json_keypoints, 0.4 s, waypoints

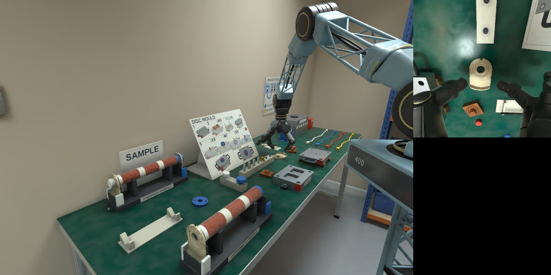R 171 -758 51, -5 -3 -100, 74 -67 -2, 60, tips 0 -42 167, 30 125 157, 0 41 169, -30 124 157. Base. Camera 542 486 482, 4 -96 -28, -100 -4 0
{"arm": {"points": [177.0, -754.7, 170.4, 141.9, -731.3, 51.2, 201.0, -784.5, 49.9], "thumb": [0.0, -42.3, 166.9], "index": [30.3, 124.6, 156.8], "middle": [0.0, 40.6, 168.8], "ring": [-30.3, 124.4, 157.3]}, "base": [0.0, 0.0, 0.000]}

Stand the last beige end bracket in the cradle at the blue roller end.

{"arm": {"points": [172.2, -756.6, 129.9, 137.2, -732.7, 10.8, 195.9, -786.4, 9.4], "thumb": [0.0, -43.4, 167.2], "index": [30.3, 124.1, 157.3], "middle": [0.0, 40.8, 168.8]}, "base": [-0.1, 0.0, 0.000]}
